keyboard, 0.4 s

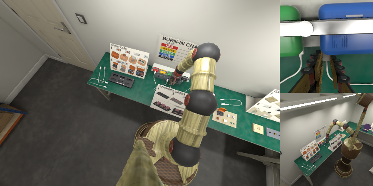R 347 1045 509, 0 100 0, 94 0 -34, 15. Base. Camera 1093, 0 93 36, 100 0 0

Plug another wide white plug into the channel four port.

> d3 w8 x7
